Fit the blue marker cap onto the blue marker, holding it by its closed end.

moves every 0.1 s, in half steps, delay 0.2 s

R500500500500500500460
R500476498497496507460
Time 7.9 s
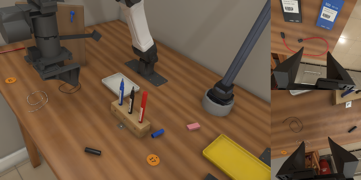C539 R461603381502600498567498426075 L560605274499600501568502427075

R501440492491488518467
R502396489481482530500
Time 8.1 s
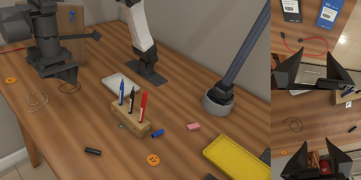C539 R461603381502600498567498426049 L560605274499600501568502427075

R504350487471474543500
R510314486462466555500
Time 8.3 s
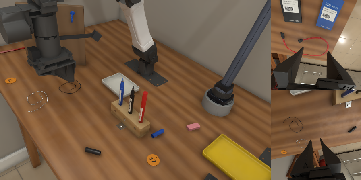C539 R461602381500600498569498427027 L560605274499600501568502427075

R514304488461458559500
R524340488473446555500
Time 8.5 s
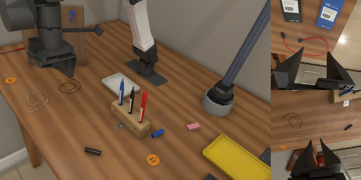C539 R461595379493599491572499430027 L560605274499600501568502427075

R534396486489434546500
R541450481508422537500
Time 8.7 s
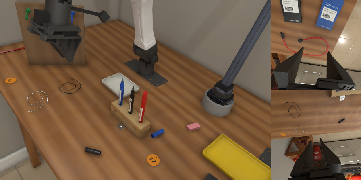C539 R462580377479595478578502437027 L560605274499600501568502427075

R544488474520416533500
R546506472526412532500
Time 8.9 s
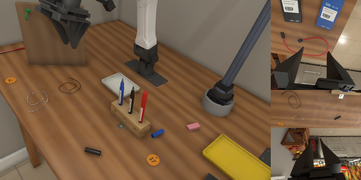C539 R465572376473591470585509449027 L560605274499600501568502427075

R550512471528412532500
R548506470526410532500
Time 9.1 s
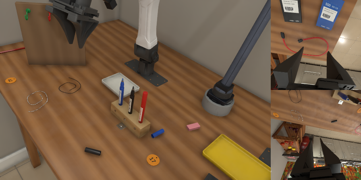C539 R471572373475592470595517472027 L560605274499600501568502427075

R547498468522410533500
R548496470520410533500
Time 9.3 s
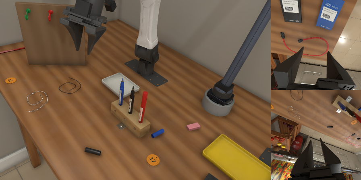C539 R476574370477593471597522494027 L560605274499600501568502427075

R548498472520410533500
R550498473518410534500
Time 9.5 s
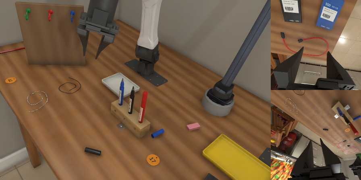C539 R479575368478593472596526510027 L560605274499600501568502427075

R552498473518410534500
R554498473518410534500
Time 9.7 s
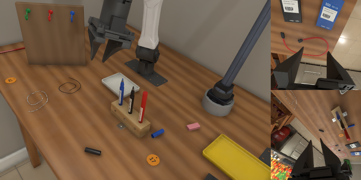C539 R484576366479594472590530532027 L560605274499600501568502427075

R556498472516410534500
R559498474515410532500
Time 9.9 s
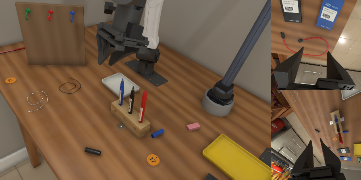C539 R489577364479594473580532551027 L560605274499600501568502427075

R559500474515410532500
R561500476513412532500
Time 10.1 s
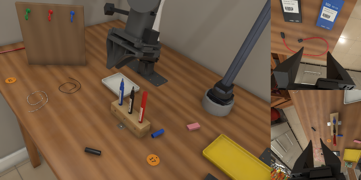C539 R496578362480594474561533572027 L560605274499600501568502427075

R565500477513410532500
R567500479511410533500
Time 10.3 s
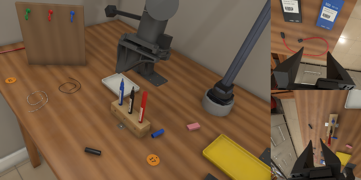C539 R500579361480595474547532582027 L560605274499600501568502427075

R567498479511410533500
R567498479509410533500
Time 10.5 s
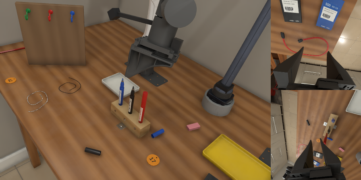C539 R505580360480595475527530591027 L560605274499600501568502427075

R571500478509410533500
R575516477511414531500
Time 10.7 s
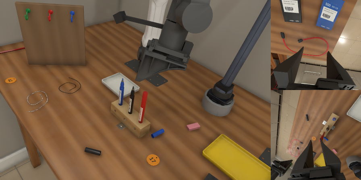C539 R511581359480595475506527596027 L560605274499600501568502427075

R577538475513418528500
R577566473516426524500
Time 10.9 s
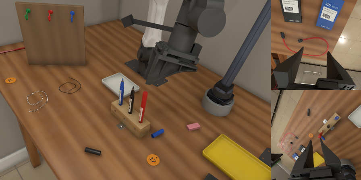C539 R517582358479594474484523596027 L560605274499600501568502427075

R573596474517434517500
R565622477518448513500
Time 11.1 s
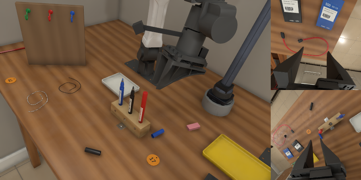C539 R524586357479594475461516591027 L560605274499600501568502427075

R552650481522462509500
R539660492521474505500
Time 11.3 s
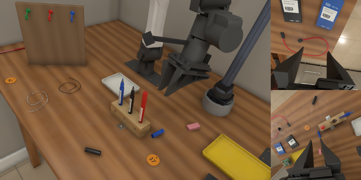C539 R529593357479595477449510585027 L560605274499600501568502427075

R527652502521482503500
R518624509516486501500
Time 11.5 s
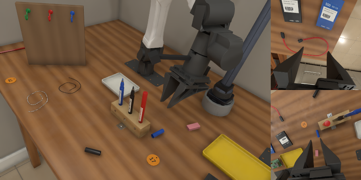C539 R531602357478596481444503583027 L560605274499600501568502427075

R514592512514490500500
R513562508510492498500
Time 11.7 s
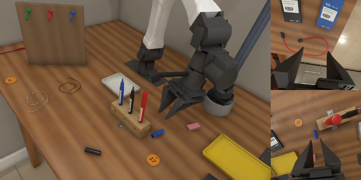C539 R532615359476596488441495580027 L560605274499600501568502427075

R512538502
hold
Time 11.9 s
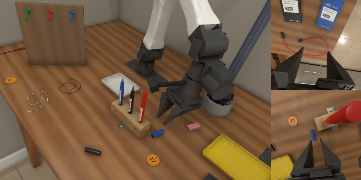C539 R532619360475596491440492580027 L560605274499600501568502427075

hold
hold
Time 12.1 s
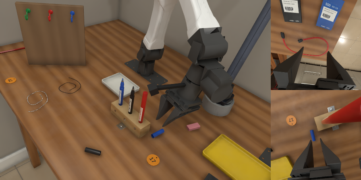C539 R532620360475596490440493579027 L560605274499600501568502427075

hold
R495536485500496502500
R485550468497496507500
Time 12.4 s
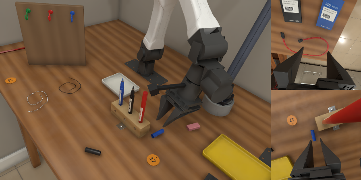C539 R532620360475596490440493579027 L560605274499600501568502427075

R481560469497496509500
R482560477
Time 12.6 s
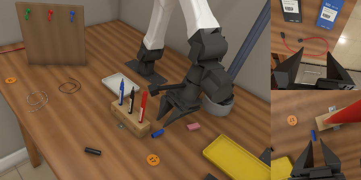C539 R532621359475596490439493579027 L560605274499600501568502427075

R484548488
R489538496499498506500
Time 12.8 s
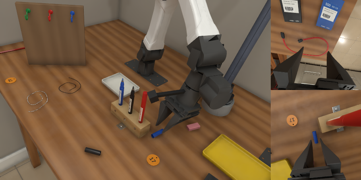C539 R531625357474596490439492579027 L560605274499600501568502427075

R491528497
R491522497
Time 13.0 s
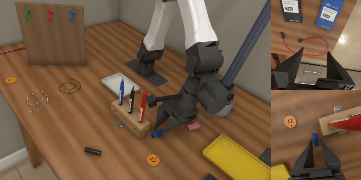C539 R530627357474596490439492579027 L560605274499600501568502427075

hold
hold
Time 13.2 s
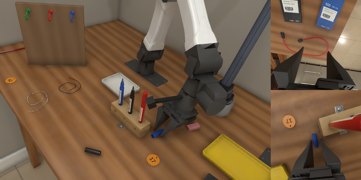C539 R530628357474596490439492579026 L560605274499600501568502427075

R491518497501498506474
hold
hold
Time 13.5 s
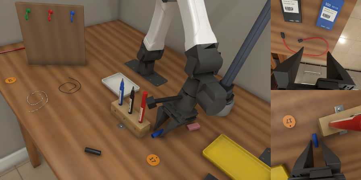C539 R530628357474596489439492579020 L560605274499600501568502427075

hold
R492498501501498506500
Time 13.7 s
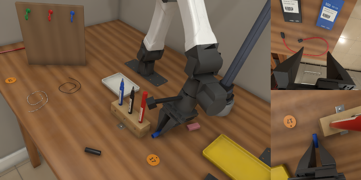C539 R531628357474596489439492578012 L560605274499600501568502427075

R498466502499496506500
R500440502497494505500
R500418502495494505500
R501408496490494502500
R504414489488496500500
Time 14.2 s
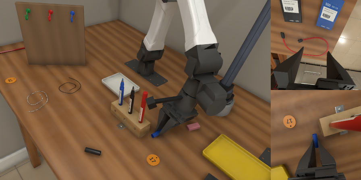C539 R530627358473596491438490578012 L560605274499600501568502427075

R501438492490496502500
R500460498
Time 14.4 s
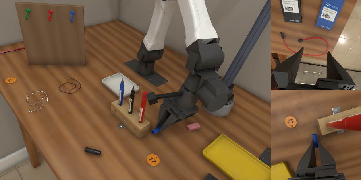C539 R531623357473596489438492578012 L560605274499600501568502427075

hold
hold
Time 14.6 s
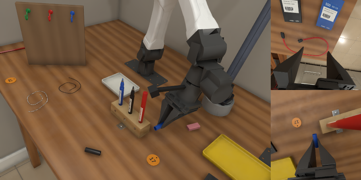C539 R531619356475596486438495578012 L560605274499600501568502427075

hold
R505466517497514482500
